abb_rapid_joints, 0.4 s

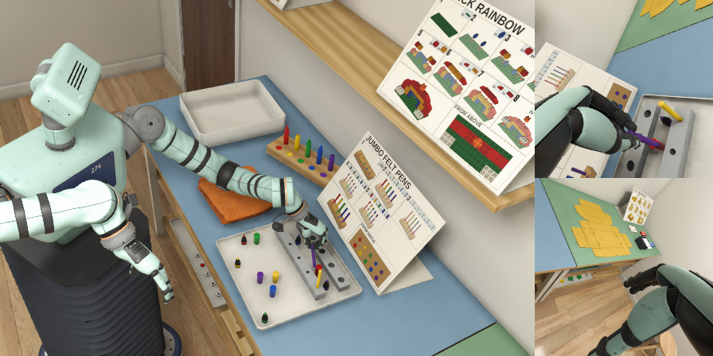R joints 139 71 -104 115 -110 81 -131, 478 -145 1187, 0 0 -100, 100 0 0, 81, tips 13 -10 103, 18 89 104, 3 90 105. L joints 40 35 -5 96 54 -116 78, 584 339 930, 0 0 -100, -90 -44 0, 0, tips 12 -31 106, 18 -46 105, 4 -41 102. Torso joints 246. Base. Camera 1005 -553 2064, -41 62 -67, 81 58 5
T_ROB_R: MoveAbsJ [138.7,70.7,-103.8,114.8,-109.8,80.9,-131.2], vmax, fine, tool0;
T_ROB_R: g_MoveTo 80.6;
T_ROB_R: Set_thumb [12.6,-10.3,103.3];
T_ROB_R: Set_index [17.8,89.0,104.3];
T_ROB_R: Set_middle [3.4,89.6,105.3];
T_ROB_L: MoveAbsJ [40.2,34.8,-5.1,95.7,54.0,-116.4,78.1], vmax, fine, tool0;
T_ROB_L: g_MoveTo 0.3;
T_ROB_L: Set_thumb [11.6,-30.8,105.6];
T_ROB_L: Set_index [18.2,-46.0,104.6];
T_ROB_L: Set_middle [4.0,-41.5,101.7];
Set_torso [245.7];
Set_base [0.0,0.0,0.0];

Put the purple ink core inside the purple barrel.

T_ROB_L: MoveAbsJ [39.6,36.7,-1.1,97.2,58.3,-120.2,78.0], vmax, fine, tool0;
T_ROB_L: g_MoveTo 0.0;
T_ROB_L: Set_thumb [11.4,-36.5,104.2];
T_ROB_L: Set_index [17.8,-42.0,103.1];
T_ROB_L: Set_middle [4.1,-39.3,100.5];
